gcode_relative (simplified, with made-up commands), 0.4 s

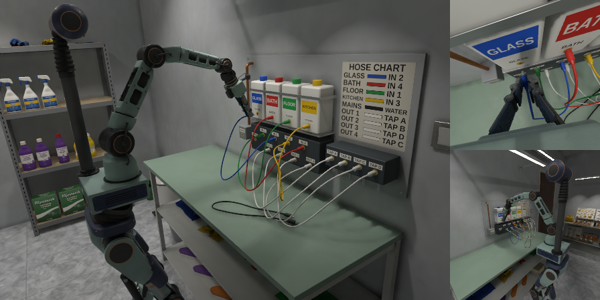R 705 60 370, 49 1 -87, -1 -100 -1, 15. Base. Camera -203 -1215 700, 48 82 -32, 85 -53 -6

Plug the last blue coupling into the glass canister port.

G91 G1 X13.3 Y0.7 Z2.5 A-0.3 B-0.4 C0.0 S7.7
